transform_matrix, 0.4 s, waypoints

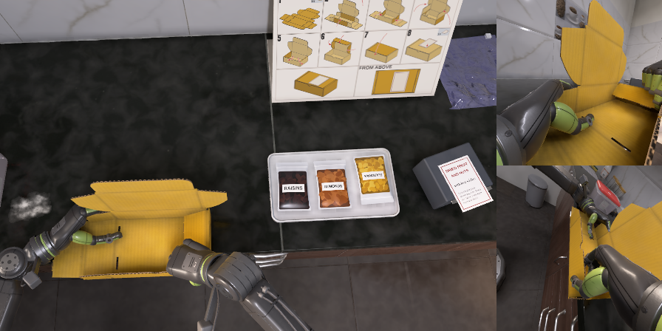R 482 -52 891, 0 1 -100, 28 96 1, 2, tips 20 38 121, 16 64 124, 6 45 64, -10 43 57, -22 41 52. L 578 132 866, 16 -86 -48, -84 14 -53, 36, tips 28 -25 123, 21 -78 125, 4 -73 125, -13 -69 122, -27 -74 109. Base. Camera 404 -177 1842, 33 2 -94, 9 -100 1
right matrix: -0.961 0.278 0.002 0.482 0.278 0.961 0.011 -0.052 0.001 0.011 -1.000 0.891; gripper: 0.002; thumb: 0.020 0.038 0.121; index: 0.016 0.064 0.124; middle: 0.006 0.045 0.064; ring: -0.010 0.043 0.057; little: -0.022 0.041 0.052
left matrix: -0.524 -0.836 0.164 0.578 -0.491 0.139 -0.860 0.132 0.696 -0.531 -0.483 0.866; gripper: 0.036; thumb: 0.028 -0.025 0.123; index: 0.021 -0.078 0.125; middle: 0.004 -0.073 0.125; ring: -0.013 -0.069 0.122; little: -0.027 -0.074 0.109
base: 0.000 0.000 0.000

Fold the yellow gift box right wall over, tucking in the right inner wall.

right matrix: -0.892 0.453 -0.005 0.480 0.453 0.892 0.010 -0.072 0.009 0.007 -1.000 0.892; gripper: 0.032; thumb: 0.015 0.015 0.124; index: 0.015 0.081 0.125; middle: 0.007 0.043 0.073; ring: -0.010 0.042 0.063; little: -0.021 0.039 0.059
left matrix: -0.527 -0.832 0.170 0.577 -0.501 0.143 -0.854 0.132 0.686 -0.536 -0.492 0.857; gripper: 0.041; thumb: 0.015 -0.018 0.124; index: 0.021 -0.075 0.125; little: -0.028 -0.074 0.109
